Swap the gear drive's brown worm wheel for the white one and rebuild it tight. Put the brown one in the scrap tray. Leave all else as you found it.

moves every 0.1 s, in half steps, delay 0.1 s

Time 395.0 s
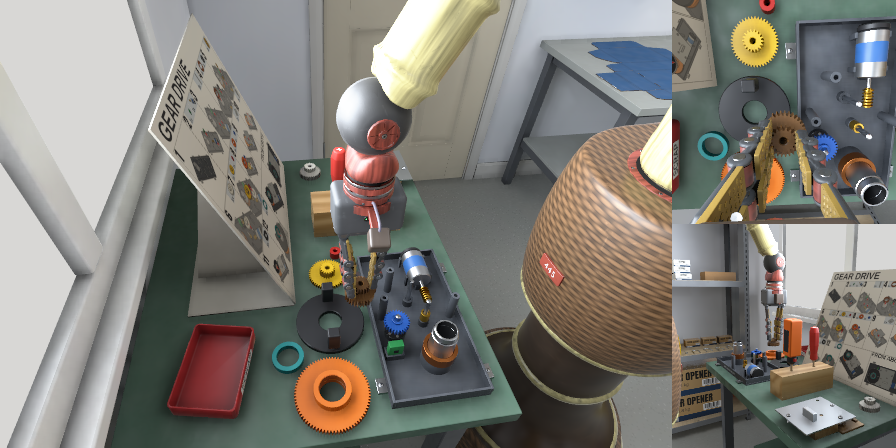C544 R508623354501600500599499513024e571471366

R384514452
R382512453
R382512453
R384514454
R395512458
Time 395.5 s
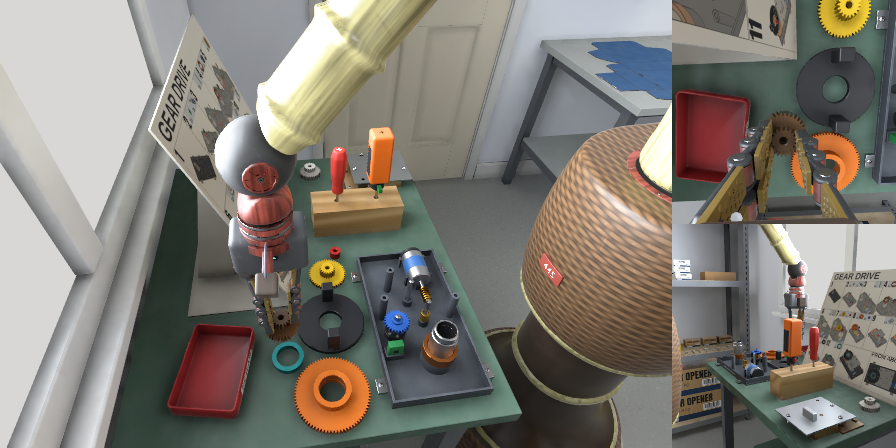C544 R477628341501600500599499513024e554489359

R408512463
R430512473
R455512483
R478506495
hold
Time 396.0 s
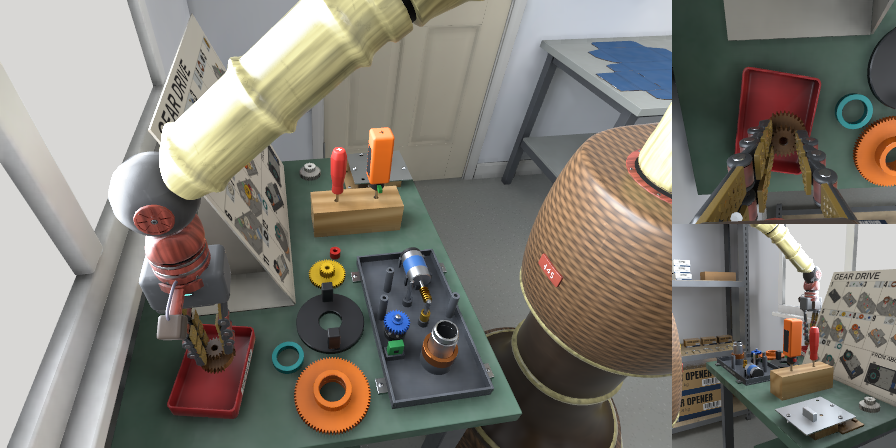C544 R456632332501600500599499513024e543508354

hold
hold
hold
hold
R501498502
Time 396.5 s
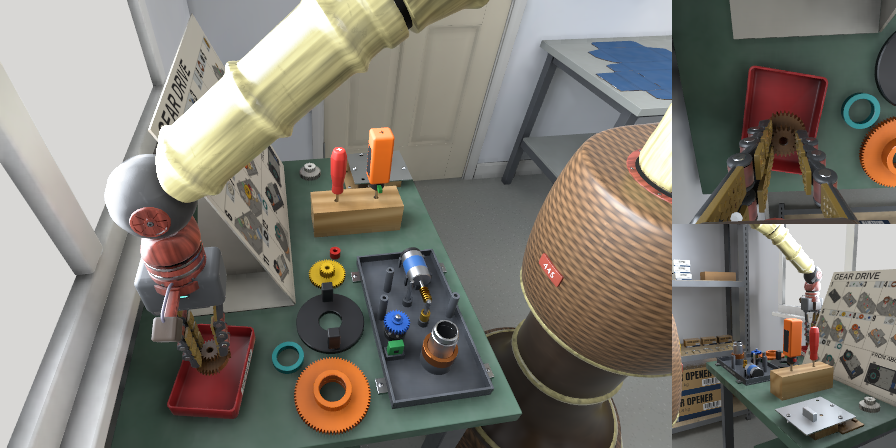C544 R455632332500600500599500513024e543508354

hold
R502496504
hold
hold
hold
R503512501
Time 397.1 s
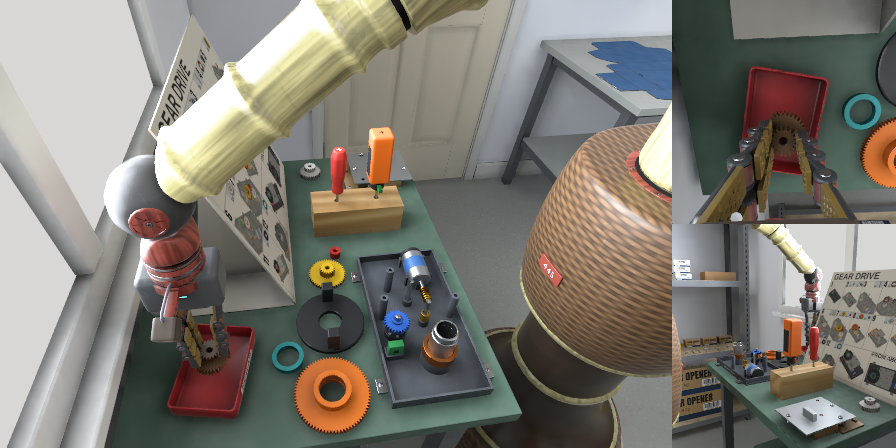C544 R455633332500600500599500513024e543509355

R503530501
R503542501
R501540502
R503532501
R503522503501500502510
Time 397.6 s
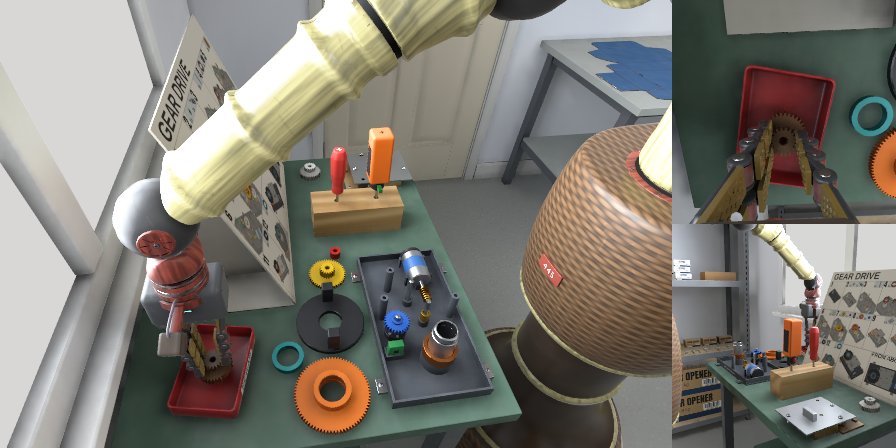C544 R454640332500600500599500513024e541514354

hold
hold
hold
hold
hold
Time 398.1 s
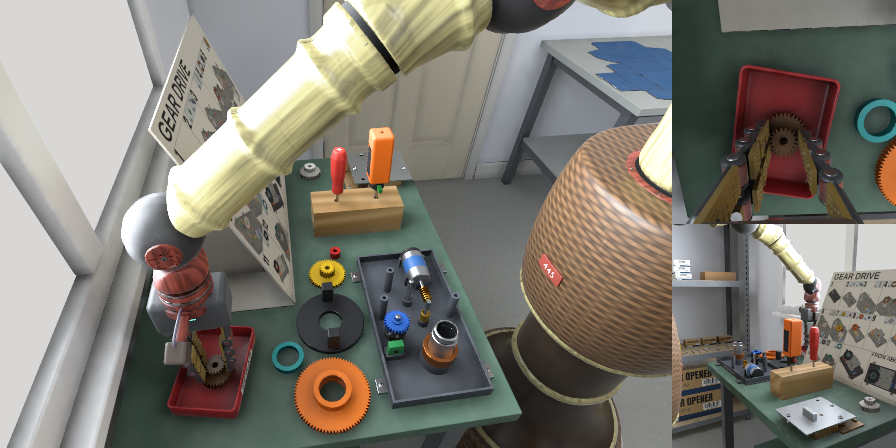C544 R455644332500600500599500513034e541516354

hold
hold
hold
R503494501
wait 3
R503470503500500500504
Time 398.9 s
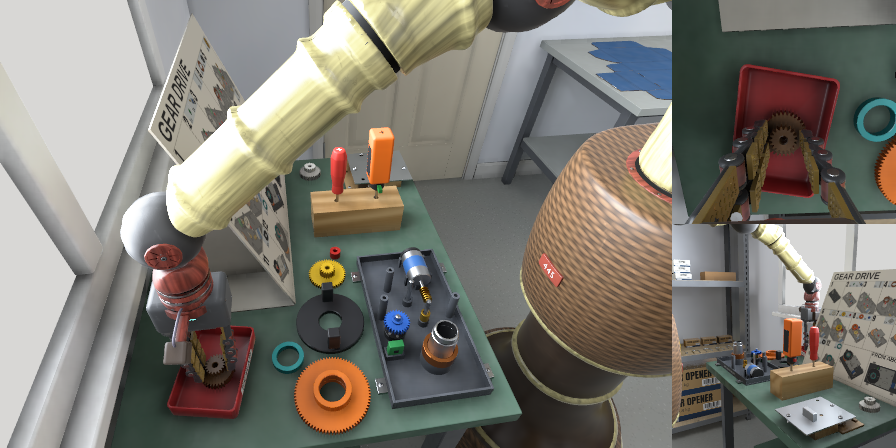C544 R455643332500600500599500513034e541516354

R506446504
R518432505
R538440511
R561442523
R581438533
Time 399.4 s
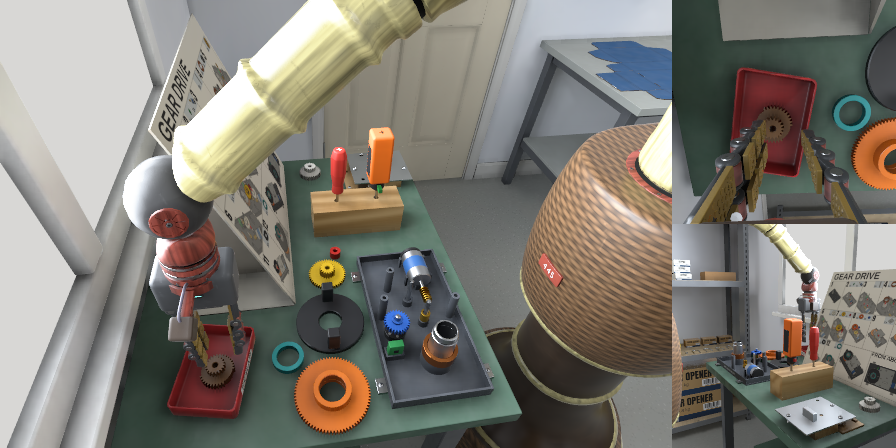C544 R460631333499600500599501513038e545505355

R596432551
R598428565
R591426579
R581430591
R568438605
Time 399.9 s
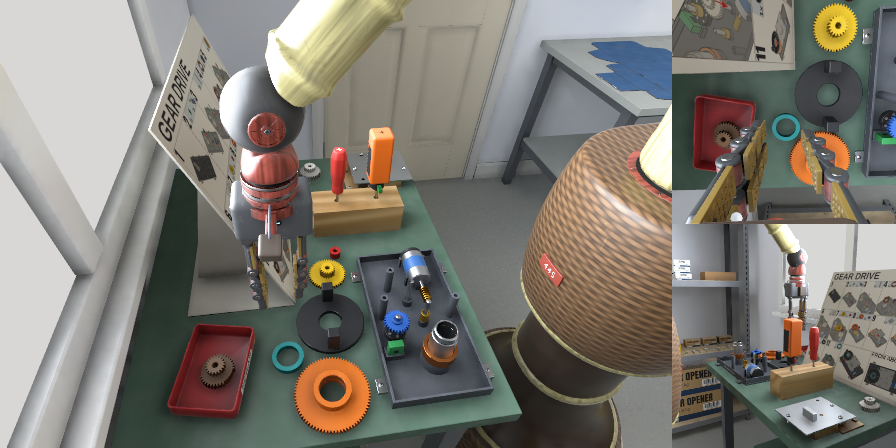C544 R483614348498600500599502513038e561479363

R560448616
R548454623
R538456630
R527456635
R517456638
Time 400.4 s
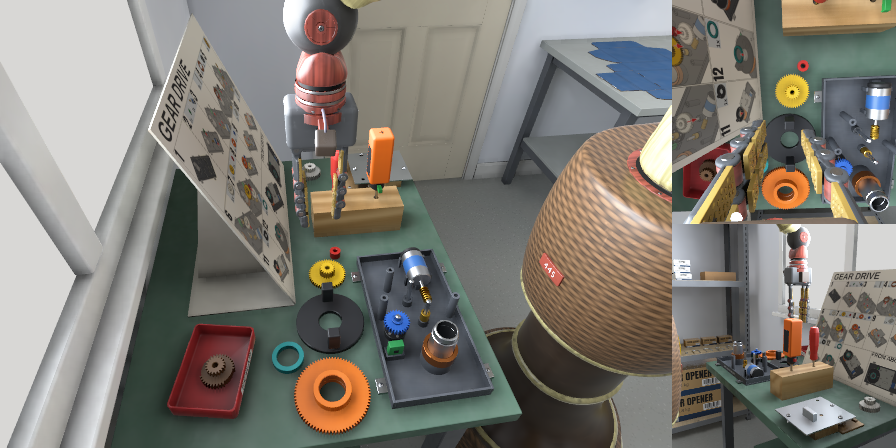C544 R496602378499600499599501513038e575464378

R507458635
R503462633
R497474633
R492488631
R490500623
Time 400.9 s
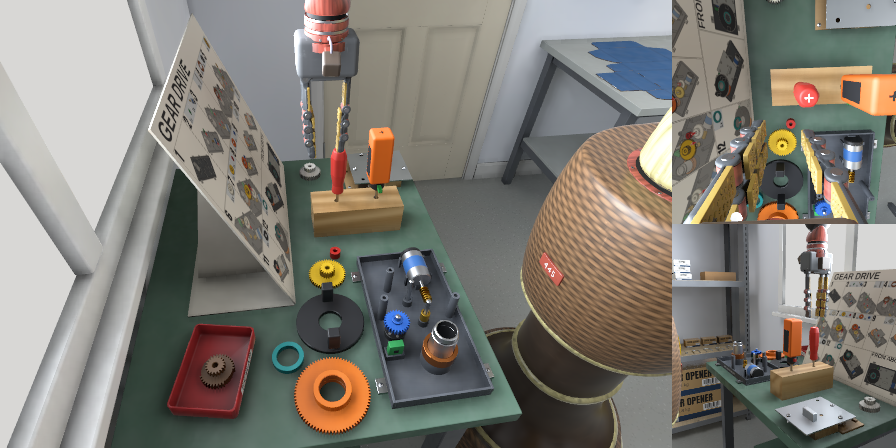C544 R497594412499600499599501513038e579461392

R488506609
R489522591
R488540576
R489566573
R486584581
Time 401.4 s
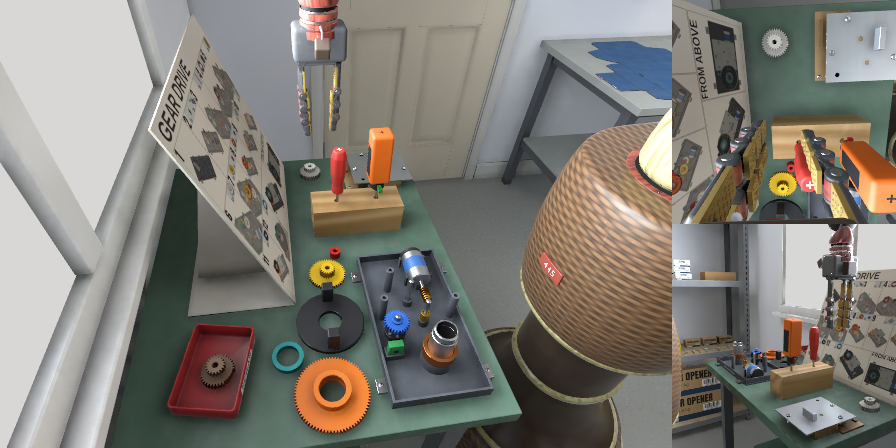C544 R494600436500600499599500513038e574468405

R485598588
R482598592
R484592584
R486582575
R489566553
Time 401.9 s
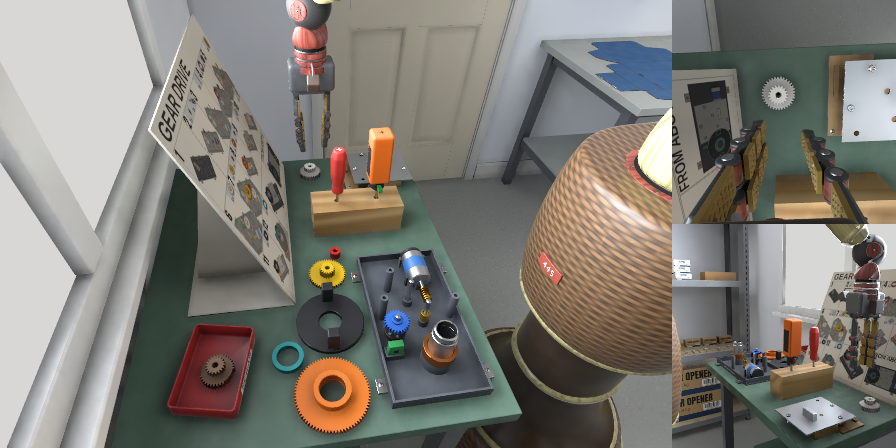C544 R490625459501600499599499513038e563487420

R494548536
R497524517
hold
hold
hold
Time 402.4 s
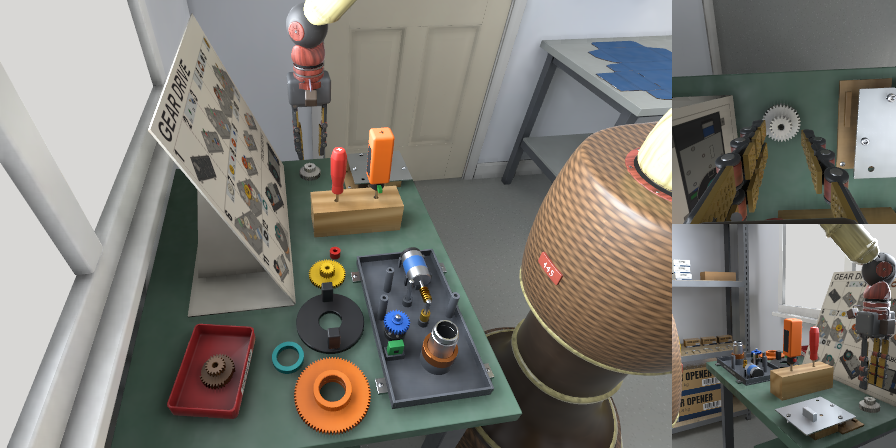C544 R488634465500600500599500513038e559497426

hold
hold
R501498497
R502498495
hold
hold
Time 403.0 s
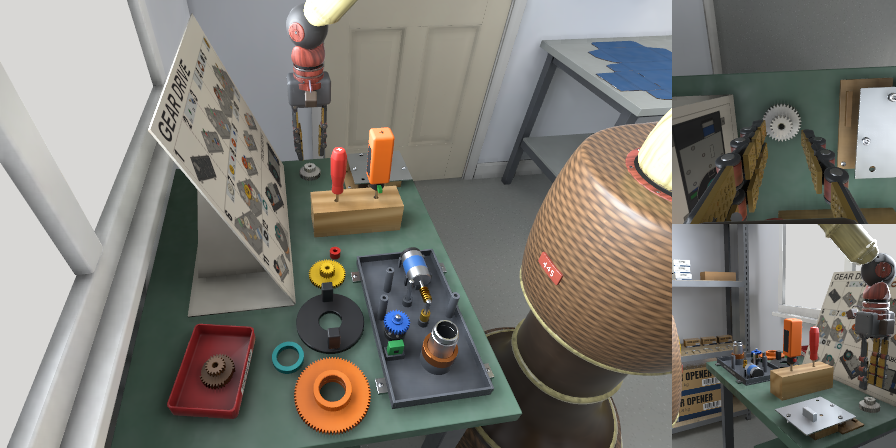C544 R488634465500600500599500513038e559497426

hold
R500510500
R500524500
R500536500
R498534501
R502532499
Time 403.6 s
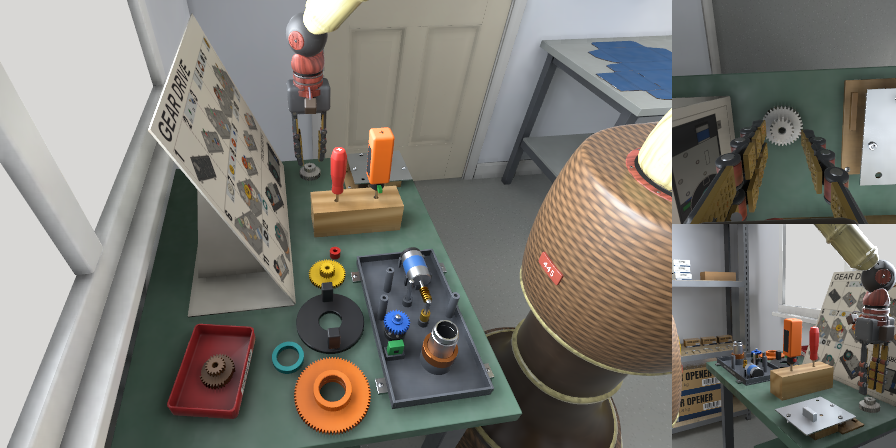C544 R488639465500600500599500513038e557501427

R504524498501500502477
R504512498
hold
R502496499500500500500
hold
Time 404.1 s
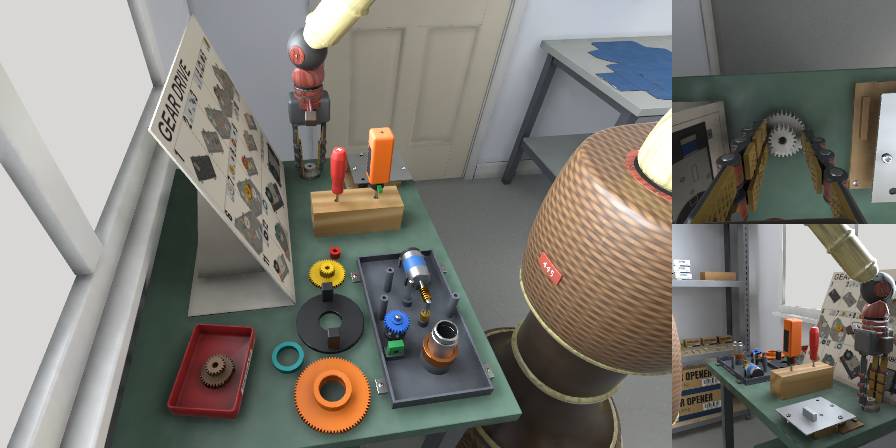C544 R488645465500600500599500513035e556505428

hold
hold
hold
hold
hold
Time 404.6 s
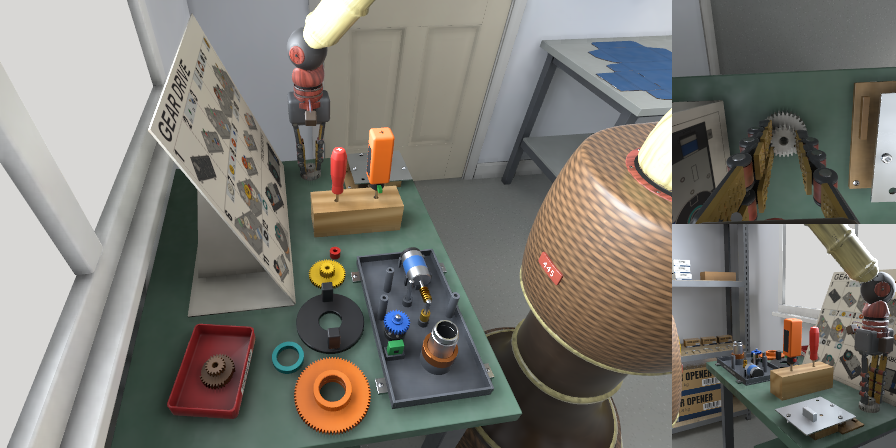C544 R488645465500600500599500513024e556505428

hold
R499474494
R498452486
R489436466
R486438440
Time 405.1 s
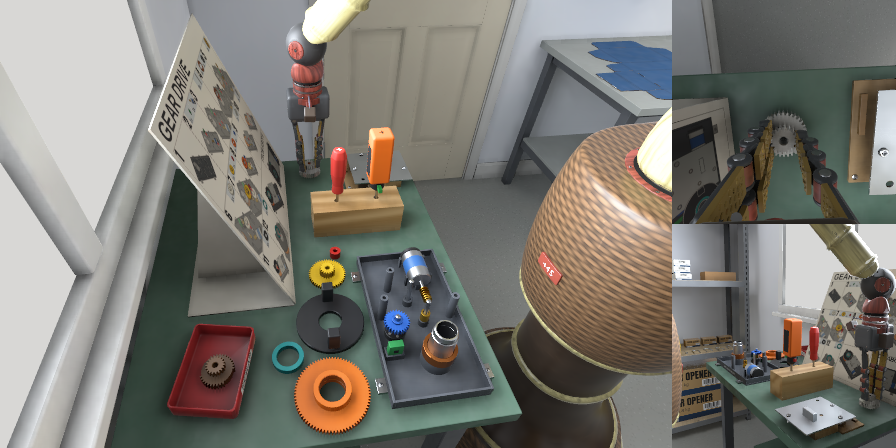C544 R487641464499600500599501513024e557501426

R477430416
R475422402
R479420391
R483424387
R492438391
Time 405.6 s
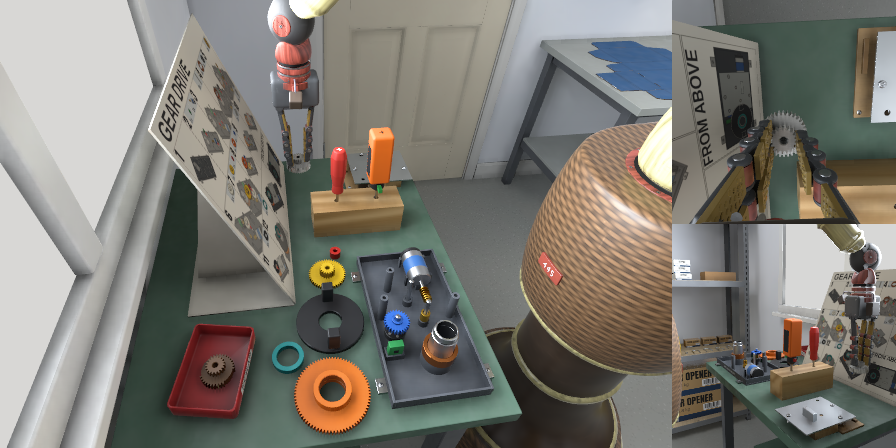C544 R481623443500600501599500513024e558488413

R499456397
R511476389
R519488377
R535500370
R551508371
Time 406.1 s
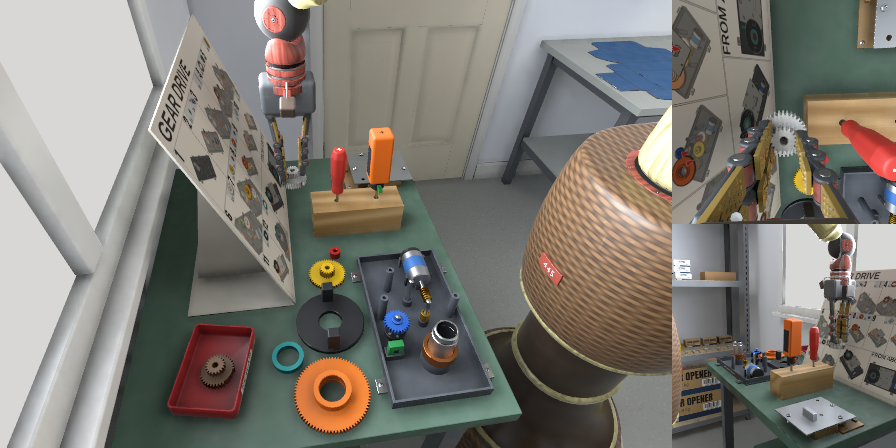C544 R482614415500600500599500513024e562478397

R570514380
R584516389
R597516399
R606516410
R614516422
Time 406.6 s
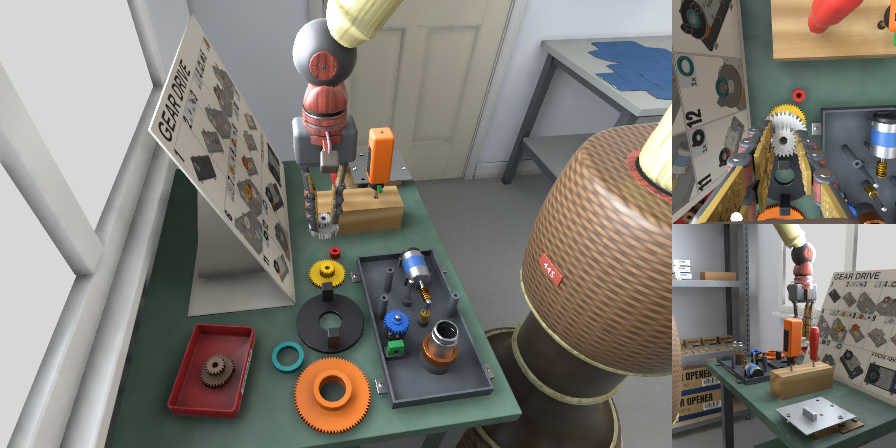C544 R499618384499600501599501513024e570471382

R618518431
R613516444
R605514454
R583514469
R559514480
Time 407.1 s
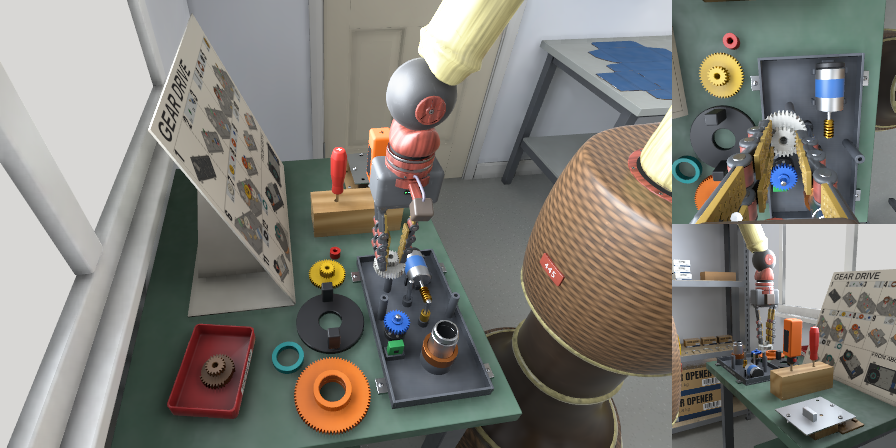C544 R527623367499600501599501513024e582464373

R530508493
hold
hold
hold
R503498501
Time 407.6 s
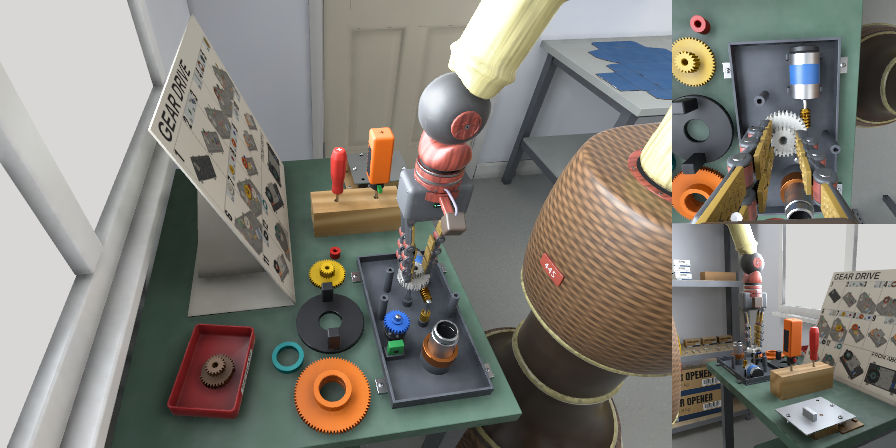C544 R535625364500600500599500513024e584464371

hold
hold
R501498502
R501502502
R501504502
R501506502
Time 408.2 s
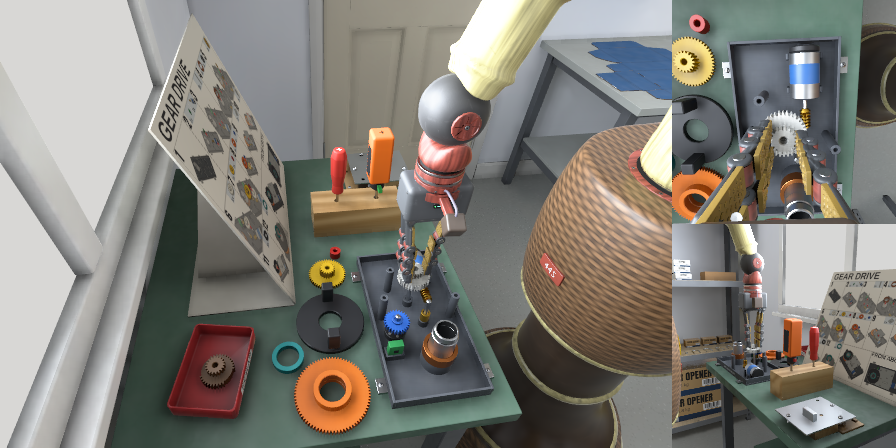C544 R535626364500600500599500513024e583464371

R501504502
R503506503
R503506501
R501504502
hold
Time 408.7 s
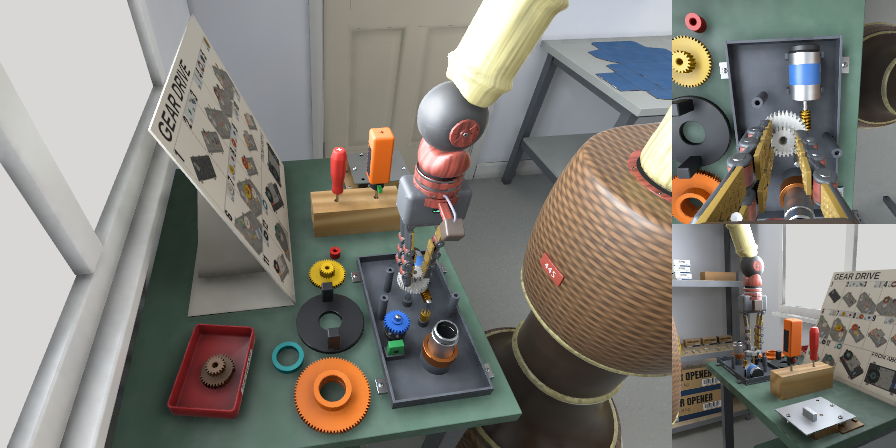C544 R535628364500600500599500513024e582466371

hold
hold
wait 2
R502496504
hold
hold
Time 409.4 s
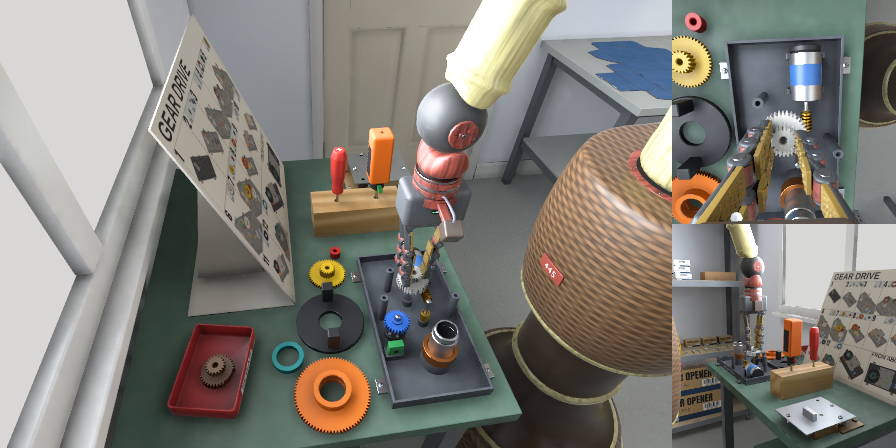C544 R535628364500600500599500513024e582466371

R503498503
hold
R503500501
R501512502
R501528502
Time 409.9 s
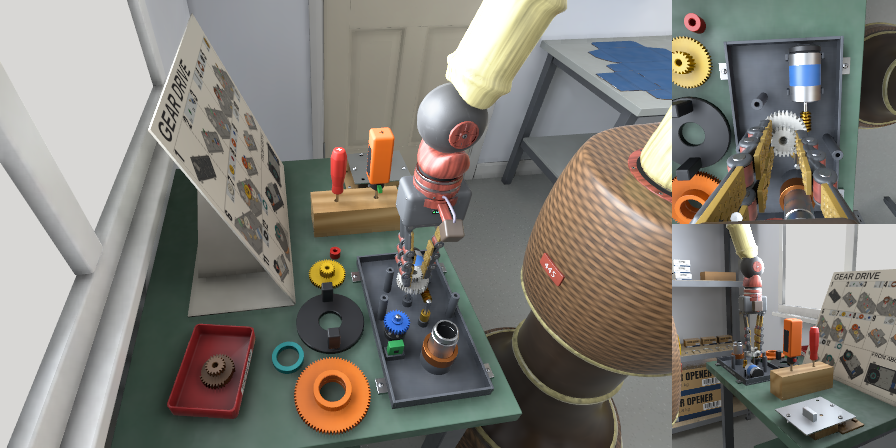C544 R535629364500600500599500513024e582466371

R501538502
R501538502
R503534501
R503526501498500501510
R503512501
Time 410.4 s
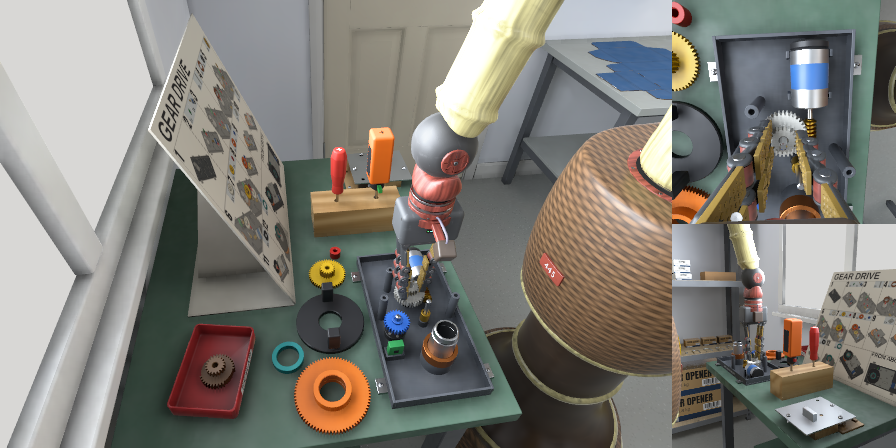C544 R535639364500600500599500513024e575472370

hold
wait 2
R501496502
hold
hold
R501472502
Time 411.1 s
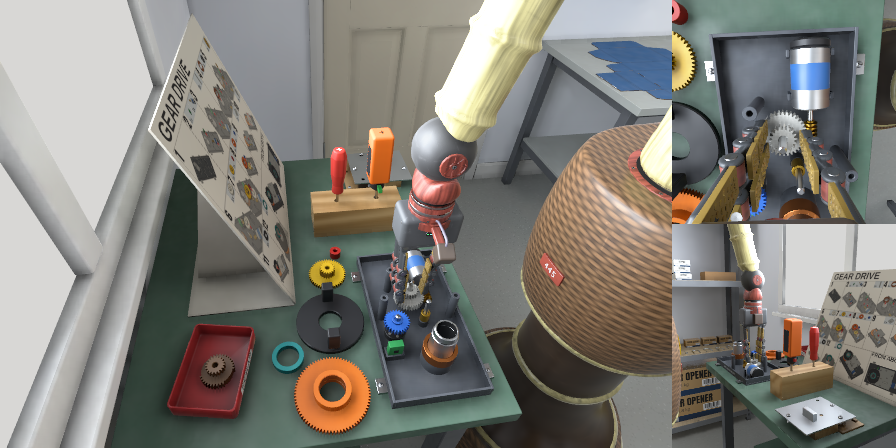C544 R535640364500600499599500513034e574474370

R499446503500500500504
R490438507
R478452514
R452470524
R428486535
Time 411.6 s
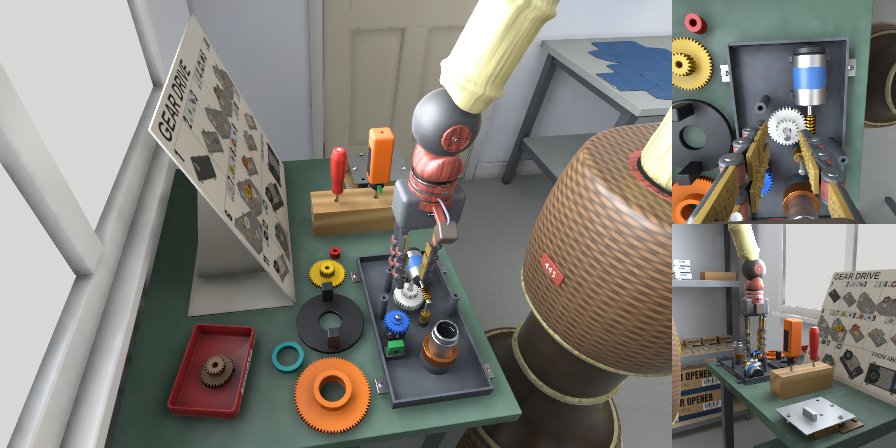C544 R533630366500600499599501513034e580467372

R410502543
R401512548
R401520548
R409524546
R429522537
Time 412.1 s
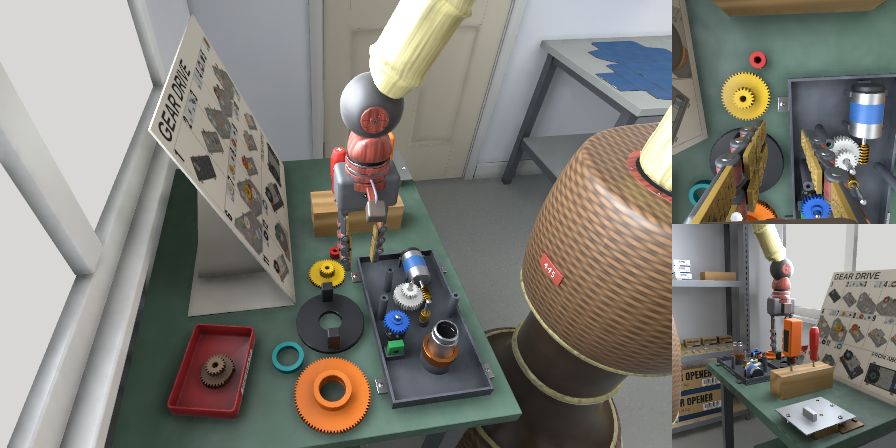C544 R510631376501600499599499513038e568475378

R448516526
R474506514
hold
R502496499
hold
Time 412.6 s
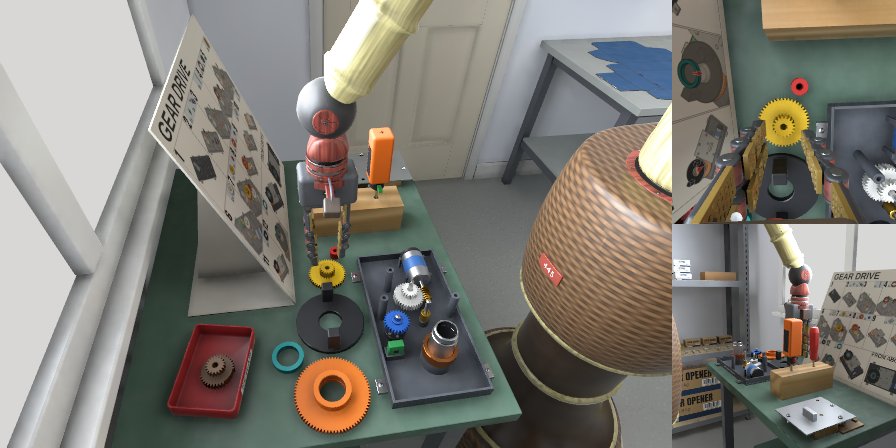C544 R498635382500600499599500513038e561482381

hold
hold
R502498499
R501496497
hold
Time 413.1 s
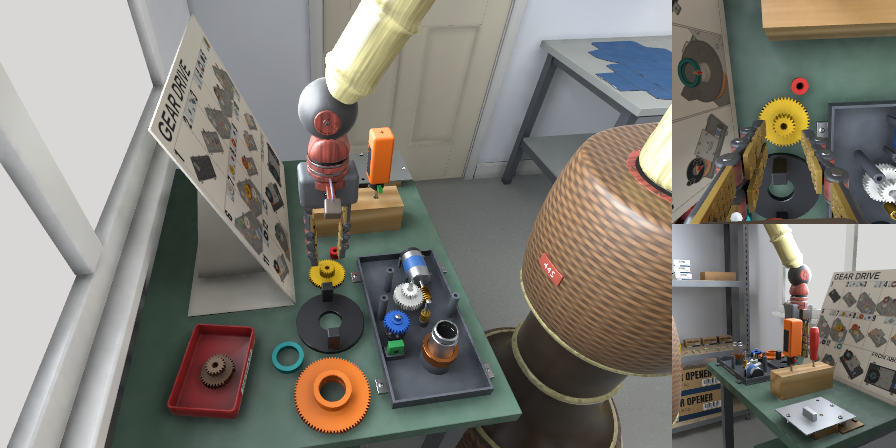C544 R498635382500600499599500513038e561482381

hold
hold
R503512503
R502528504
R503538503
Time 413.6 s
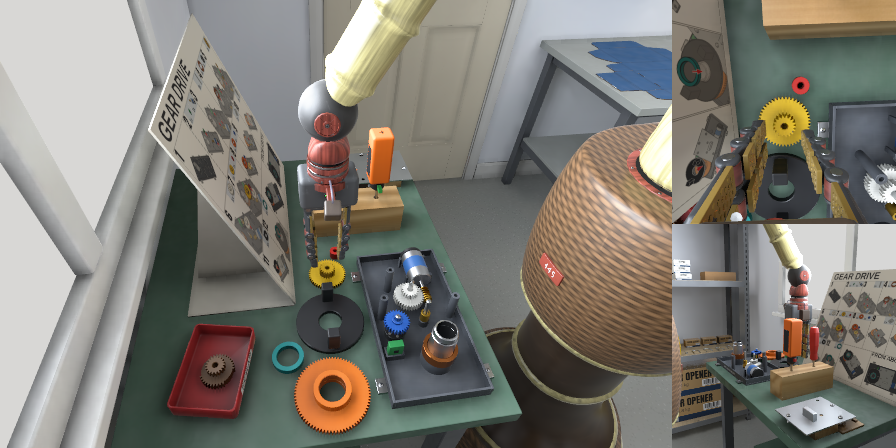C544 R498636382500600499599500513038e561482381

R501538502501500502500
R503534503
R504526500500500500477
R502512499
R502504499
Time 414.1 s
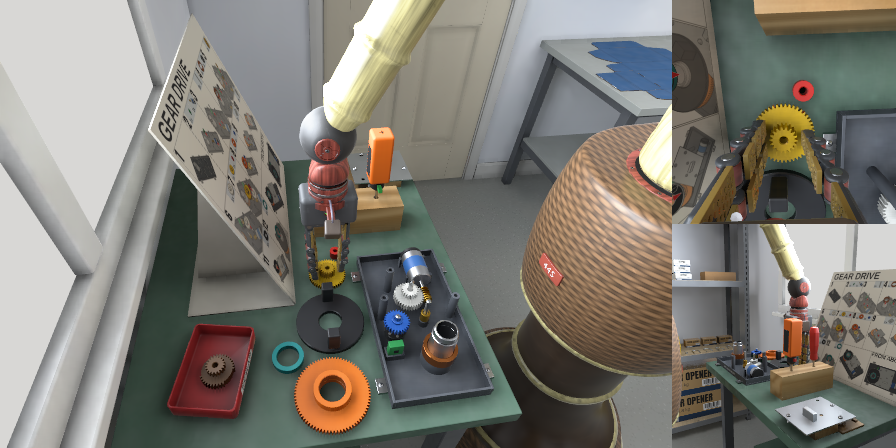C544 R498646382500600500599500513038e557489381

R501498502501500502500
hold
hold
hold
hold
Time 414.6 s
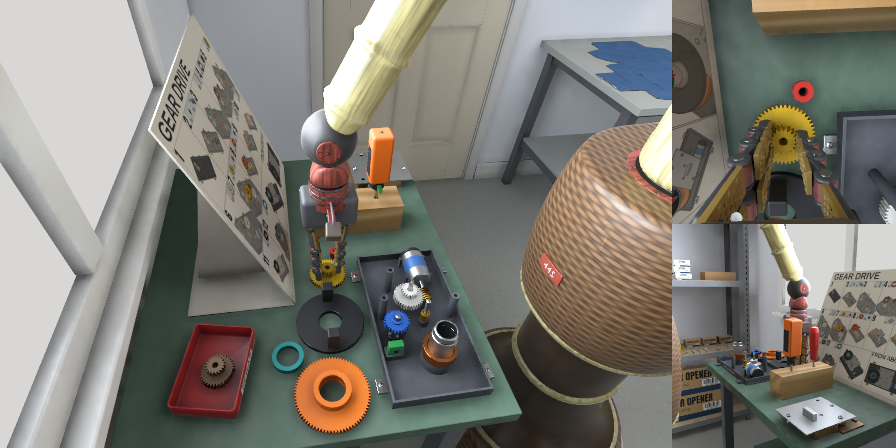C544 R498646382500600500599500513024e556489381

R504470498
R505444498
R514426492
R527428483
R542440472
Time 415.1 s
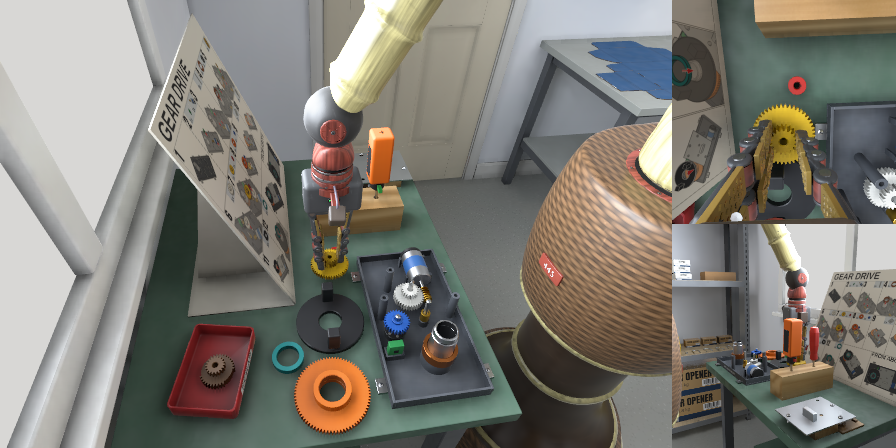C544 R500636381499600500599501513024e561483381

R558454463
R577466452
R586466443
R595474439
R597484438
